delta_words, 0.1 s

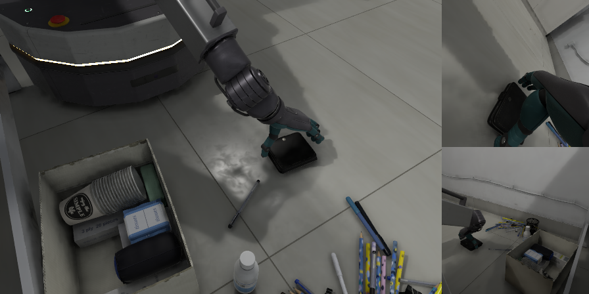R 155 599 502, 8 98 -18, 91 0 41, 93, tips 15 -19 117, 21 113 113, 4 115 117, -13 115 114, -28 110 92. Camera 622, -2 77 64, 100 2 0

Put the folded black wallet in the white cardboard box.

R right 4 down 3 near 8 tipaway 2 cw 3 tipleft 1t500500500i500500500m500500500r500500500l500500500
